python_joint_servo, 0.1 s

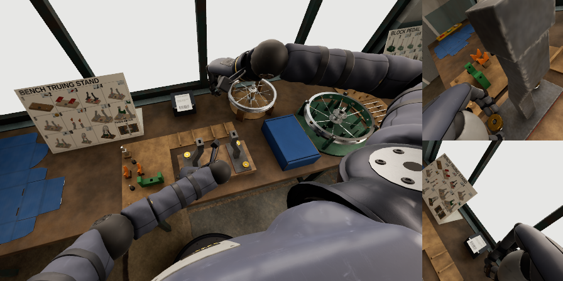R joints 62 73 -65 131 48 -58 50, 499 -241 378, 20 6 -98, 94 26 21, 0, tips 14 38 123, 19 49 125, 6 44 68, -10 41 60, -22 40 55. L joints 35 -11 -89 68 5 -105 142, 402 -95 64, 15 -9 -98, -53 -85 0, 33, tips 15 -23 124, 23 -71 125, 7 -71 125, -9 -40 66, -21 -39 59. Torso joints 825. Base. Head -27 57. Camera 113 -33 773, 49 -25 -84, -45 -89 0
right.servo_j([1.081, 1.276, -1.132, 2.278, 0.834, -1.009, 0.866])
right.gripper.move(0.000)
right.move_thumb(0.014, 0.038, 0.123)
right.move_index(0.019, 0.049, 0.125)
right.move_middle(0.006, 0.044, 0.068)
right.move_ring(-0.010, 0.041, 0.060)
right.move_little(-0.022, 0.040, 0.055)
left.servo_j([0.613, -0.187, -1.551, 1.194, 0.084, -1.834, 2.486])
left.gripper.move(0.033)
left.move_thumb(0.015, -0.023, 0.124)
left.move_index(0.023, -0.071, 0.125)
left.move_middle(0.007, -0.071, 0.125)
left.move_ring(-0.009, -0.040, 0.066)
left.move_little(-0.021, -0.039, 0.059)
torso.move(0.825)
base.move(0.000, 0.000, 0.000)
head.move(-0.470, 0.992)

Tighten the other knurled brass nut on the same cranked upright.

right.servo_j([1.081, 1.277, -1.131, 2.279, 0.835, -1.008, 0.866])
right.move_thumb(0.014, 0.041, 0.122)
right.move_index(0.018, 0.051, 0.125)
right.move_little(-0.021, 0.040, 0.055)
left.servo_j([0.614, -0.187, -1.553, 1.195, 0.083, -1.833, 2.483])
head.move(-0.468, 0.991)
